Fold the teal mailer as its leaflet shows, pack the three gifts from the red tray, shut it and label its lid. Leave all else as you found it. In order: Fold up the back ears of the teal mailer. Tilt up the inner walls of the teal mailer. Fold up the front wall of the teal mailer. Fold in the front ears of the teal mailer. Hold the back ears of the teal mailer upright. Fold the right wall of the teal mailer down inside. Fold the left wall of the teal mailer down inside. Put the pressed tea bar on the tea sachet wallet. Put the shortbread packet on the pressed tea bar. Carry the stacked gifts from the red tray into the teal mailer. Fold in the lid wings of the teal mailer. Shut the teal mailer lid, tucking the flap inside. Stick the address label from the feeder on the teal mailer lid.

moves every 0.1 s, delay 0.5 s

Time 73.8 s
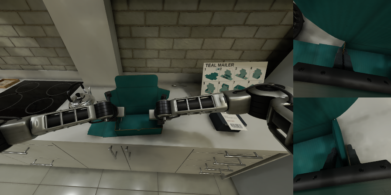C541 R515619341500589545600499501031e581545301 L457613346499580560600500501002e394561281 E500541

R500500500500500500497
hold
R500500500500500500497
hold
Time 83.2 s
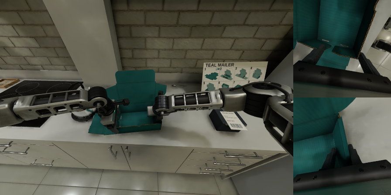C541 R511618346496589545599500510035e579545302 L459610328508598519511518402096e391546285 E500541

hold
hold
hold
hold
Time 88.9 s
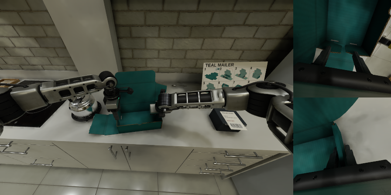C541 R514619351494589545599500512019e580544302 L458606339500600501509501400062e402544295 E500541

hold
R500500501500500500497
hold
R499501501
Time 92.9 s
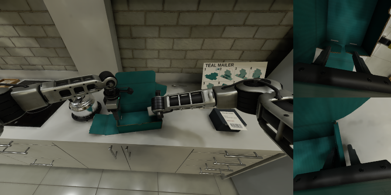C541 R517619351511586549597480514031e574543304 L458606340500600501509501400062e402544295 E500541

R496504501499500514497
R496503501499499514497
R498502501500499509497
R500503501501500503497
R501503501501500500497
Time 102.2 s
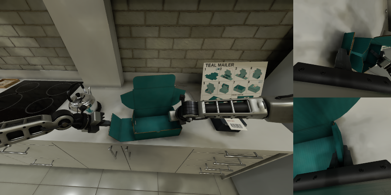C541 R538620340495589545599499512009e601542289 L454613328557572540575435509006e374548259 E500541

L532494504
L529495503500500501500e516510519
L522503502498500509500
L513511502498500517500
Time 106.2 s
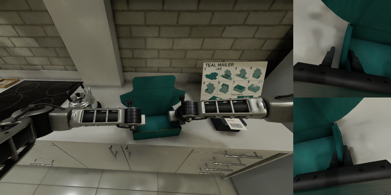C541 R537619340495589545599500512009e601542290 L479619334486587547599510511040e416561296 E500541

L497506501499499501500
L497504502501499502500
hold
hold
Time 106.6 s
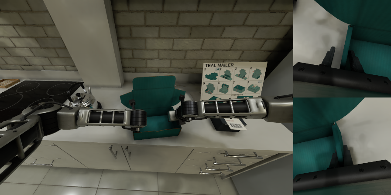C541 R537620341495589545599500512009e601542290 L477619335477584550597520511040e420561298 E500541

hold
L504502502500500491484
L509500502499500483468
L507500502500500484500
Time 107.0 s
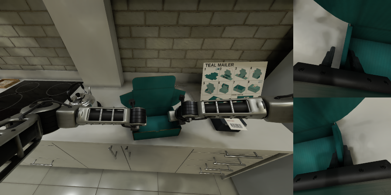C541 R537620340495589545599500512009e601542290 L477619333477586545597521511040e419560298 E500541

R500500500 L501502502501500490500
R491500501500501500500 L491503506500501496500
R481500503500503500500e483501513 L481500510500503499500
R476500503500504500500 L475500512500504500500
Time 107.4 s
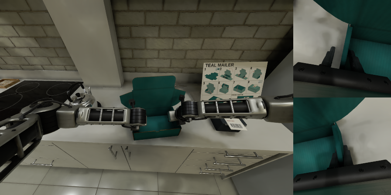C541 R537620340495589545599500512009e601542290 L478619334480587546598517511040e418560298 E500541

R476500503500504500500 L475500512500504500500
R476500503500503500500 L476500512500504501500
R476500504500503500500 L476500513500504501500
R476500503500504500500 L476500513500504500500
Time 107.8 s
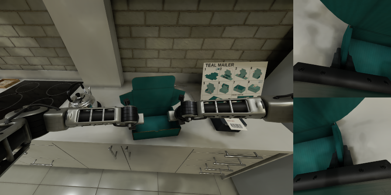C541 R535620341495589545599500511009e599543290 L478620335495589546599500510009e411561294 E500541

R476500503500504500500 L476500512500504500500
R476500503500503500500e476502510 L476500512500504500500
R478500503500503500531e477501509 L478500511500504500531
R486500502500502500500 L486499507
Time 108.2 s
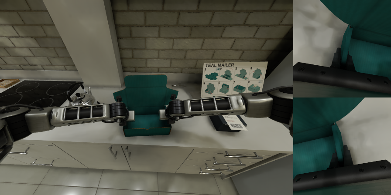C541 R525620342498589545600500504009e590544296 L468620340498589546600500504009e402557290 E500541

R495499501
R499499501500500500500 L500499500
R499495501 L500496500
R499477501 L500479500e497488502
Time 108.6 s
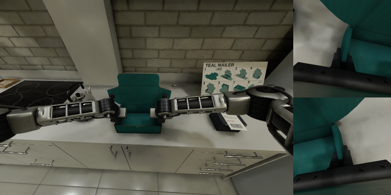C541 R515620343501589545600500498009e580546301 L457620345502589546600500497009e395554286 E500541

R501459499 L500461499e495481502
R507452495498500501500 L500453494498500500500e494479501
R514456490496500501500 L498456488496500500500e492480498
R525468481493499502500 L496465475491499499500e489482494
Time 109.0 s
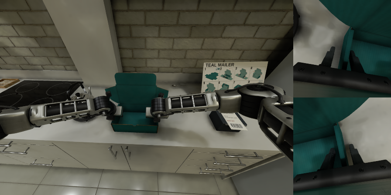C541 R511619344502589545600500496040e576546302 L454619347502589546600500495040e393553285 E500541

R534479472490498502500 L493474461486498497500e485484488
R540484469488498502500 L493478454484499497500
R540484469487498503500 L493478454484499497500
R540485468487498503500 L492479453483499497500
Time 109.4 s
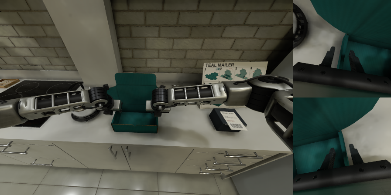C541 R512605343502590544600500496040e580539303 L454605346502589545600500495040e391546285 E500541

R540485468488498503500 L493480456484499497500
R540484468488499503500 L496488472490499498500
R537485470488499502500
R523491481492499501500 L500501499
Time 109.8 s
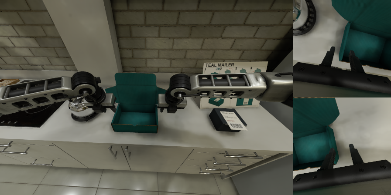C541 R525594333498595532600503498040e595532295 L451592331505595529600496497040e385539281 E500541

hold
R501501500
hold
R501501500 L500500500
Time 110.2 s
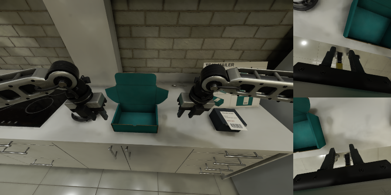C541 R542586320493599515600507499040e611529280 L449584315509599511600491499040e381536275 E500541

hold
hold
R501500500
hold
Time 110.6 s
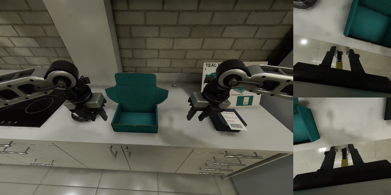C541 R548584315492599508600509500040e616529274 L449584314509599510600491500040e381536275 E500541

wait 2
B499500503
B494500511
B488500523
R499500499 L499500498 B482499536
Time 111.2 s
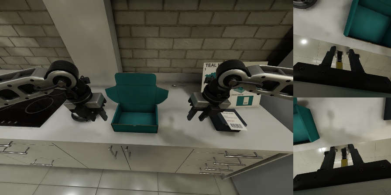C541 R549584315492599508600508500040e616529274 L449584314508599509600491500040e381536275 E500541

B476499547
B471499557
R499499500500499500500 B468498565
L499499499 B465497571
R500500500 B462497575
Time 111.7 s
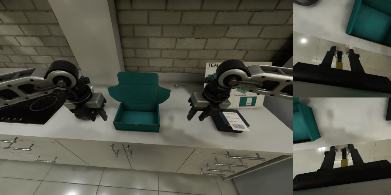C541 R549584315492599508600508500040e616529274 L449584314508599509600492500040e381536275 E500541

B461498578
B461498578
B462497576
B464497572
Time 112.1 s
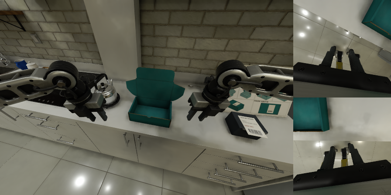C541 R548584315492599508600508500040e616529274 L449585314509599509600491500040e381536275 E500541

B467498566
B471498558
B476499549
B481499539
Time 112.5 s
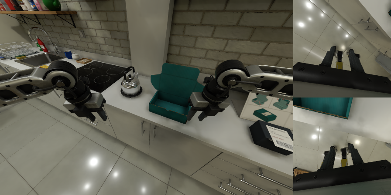C541 R548584315492599508600508500040e616529275 L448584314509599510600491500040e381536275 E500541

L501501501 B487500527
R501500500 B493500514
R502500500500501500500 B500500506
L501500501 B508500508
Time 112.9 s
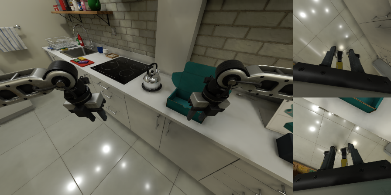C541 R548584315492599508600508500040e616529275 L448584314509599510600491500040e381536275 E500541

B517500518
R499501502 B526501528
B534501537
R499501501 B541502546
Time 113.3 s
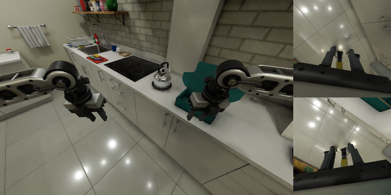C541 R548584315492599508600508500040e616529275 L449584314509599510600491500040e381536275 E500541

B548502554
R499500501500499500500 L499501500 B555503560
B560504566
B564505571
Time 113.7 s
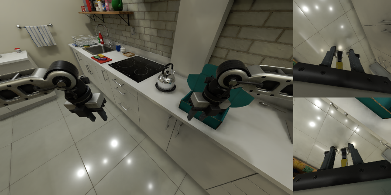C541 R549584315492599508600508500040e616529274 L449584314508599510600492500040e381536275 E500541

R499500500 L499500500 B567505574
L499500500 B570505576
B571505578
B571505578
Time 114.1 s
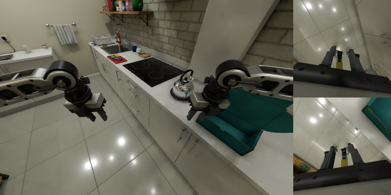C541 R548584315492599508600508500040e615529275 L448584314508599510600492500040e380536275 E500541

B570505577
B567504574
B564504570
B559504565
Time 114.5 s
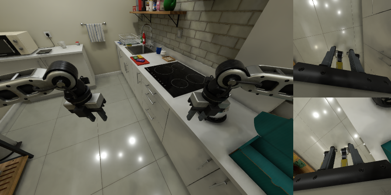C541 R548584315492599508600508500040e615529275 L448584314508599510600492500040e380536275 E500541

B554503560
B548502553
B541502545
B533501536
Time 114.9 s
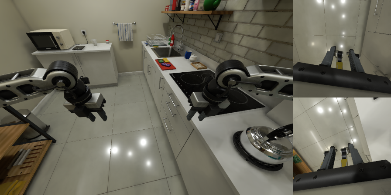C541 R548584315492599508600508500040e615529274 L448584314509599509600491500040e380536274 E500541

B524501527
R501499498 L501499499 B516500518
B508500509
R501500499 L501500500 B504500502
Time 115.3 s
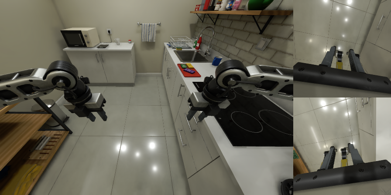C541 R548584315492599508600508500040e616529274 L448584314509599509600491500040e381536274 E500541

R501500499500501500500 B506500498
B513500497
B521500497
B527500496
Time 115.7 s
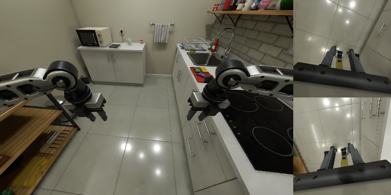C541 R548584315492599508600508500040e616529274 L448584314509599509600491500040e381536274 E500541

B532500495
B538500494
B543499494
L500500501 B548499493
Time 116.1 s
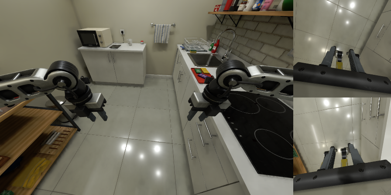C541 R549584315492599508600508500040e616529275 L449584315509599510600491500040e381536275 E500541

B552500492
B557500491
B560499490
B564499490
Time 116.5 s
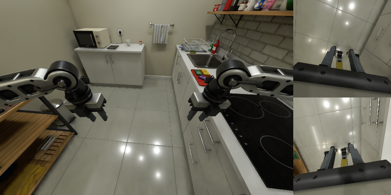C541 R549584315492599508600508500040e616529274 L449584315508599510600491500040e381536275 E500541

B567499489
B570500489
B571500489
B573499489
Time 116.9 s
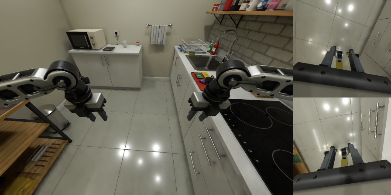C541 R549584315492599508600508500040e616529274 L449584314509599510600491500040e381536275 E500541

B574499488
B574499488
B574499488
B574499489
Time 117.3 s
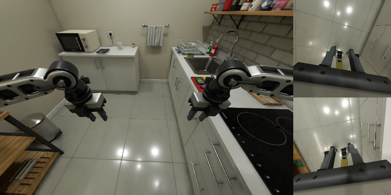C541 R549584315492599508600508500040e616529274 L449584314508599509600491500040e381536275 E500541

B573499489
B571499489
B569500489
B566500489
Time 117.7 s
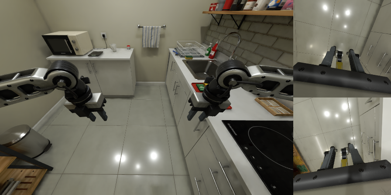C541 R549584314492599508600508500040e616529274 L449584314508599509600492500040e381536275 E500541

B563499490
R500500500 B559499491
B555500491
B551500492
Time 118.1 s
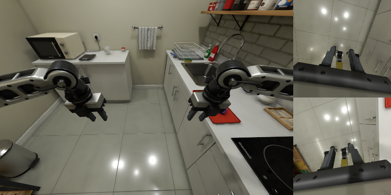C541 R549584314492599508600508500040e616529274 L449584314508599509600491500040e381536275 E500541

B546500493
B541499493
B536499494
B530500495
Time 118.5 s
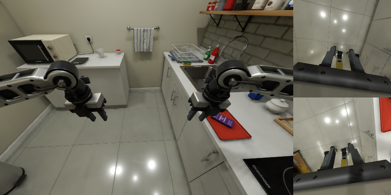C541 R549584315492599508600508500040e616529274 L449584314508599509600492500040e381536275 E500541

B524500496
B518500497
B512500498
B506500499
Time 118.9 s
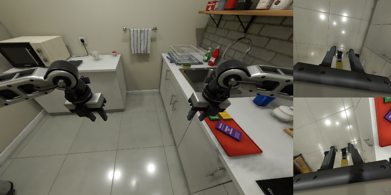C541 R549584315492599508600508500040e616529274 L449584314509599509600491500040e381536275 E500541

hold
hold
hold
hold
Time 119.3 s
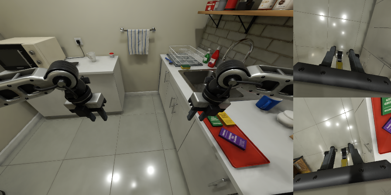C541 R549584315492599508600508500040e616529274 L449584314509599509600491500040e381536275 E500541

hold
E489499
E463495
E428491
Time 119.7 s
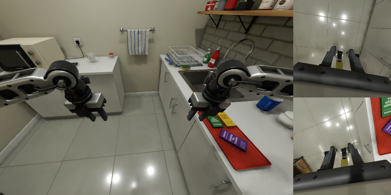C541 R549584315492599508600508500040e616529274 L449584314508599509600491500040e381536275 E500541

E396487
E376485
E372485
E385486
E413489
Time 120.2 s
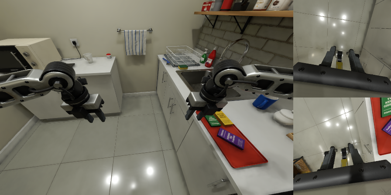C541 R545584317491599508600508504040e614529279 L445584312508599510600491504040e379536270 E497541

E449494
hold
hold
hold
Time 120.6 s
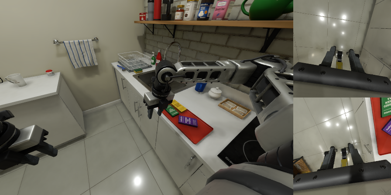C537 R500586328489599503587508549040e578530326 L413586278503599512586491550040e374537210 E470538

hold
hold
hold
R505508517500499499529
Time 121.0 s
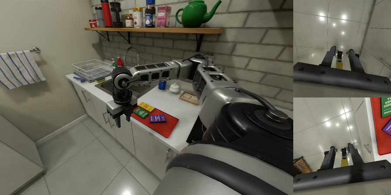C535 R471586324488599500568508572040e547531345 L403586251499599513568491573040e386538174 E453536

R510517534500499498500
R512521542500499497500
R511520542500498498500
R511520541501498498500
R512520541501499497500
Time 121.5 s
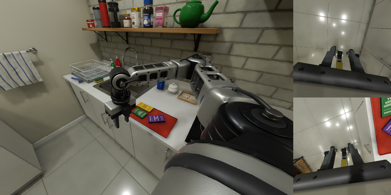C535 R471587324489599500567508573040e546531346 L403586250499599513568491573040e386538173 E453536

R512520542501499497500
R512520542500498498500
R512520541500498498500
R511520541501499497500
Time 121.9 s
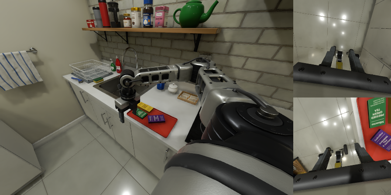C535 R475595342492600499566506575069e551534345 L403586250499599513568491573040e386538173 E453536

R510520541501499497500e489504502
R510519538501498498500e489503502
R507511524
hold
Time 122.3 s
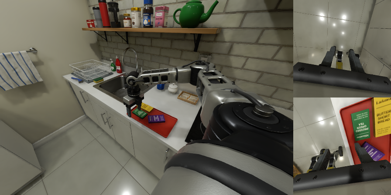C535 R481604360496600499564503576069e552536344 L403586250499599513568491573040e386538173 E453536

R500499501
R500500500
R500502500
R500512500
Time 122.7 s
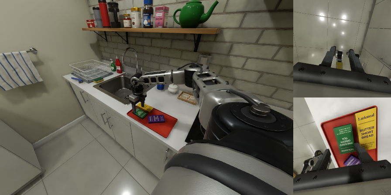C535 R485612376500600499563501578069e548538345 L403586250499599513568492573040e386538173 E453536

R499523501
R499529501
R499527501500501500477
R500517500
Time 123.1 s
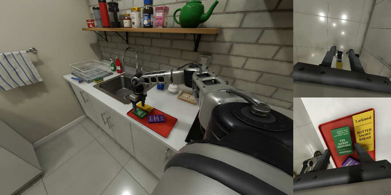C535 R485612377500600500563500578069e548539345 L403586250499599513568491573040e386538173 E453536

R500506499500500500500
R500506499
R501503499500499500500
R504488498500497500500
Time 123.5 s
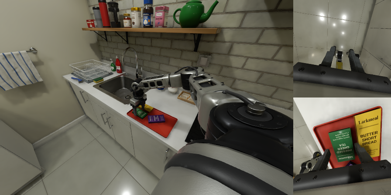C535 R485622377500600500563500578069e545542345 L403586250499599513568491573040e386538173 E453536

R511473495500492500500
R523473489500483500500
R535486483500474500500
R541496481500469500500
R542499481500468500500
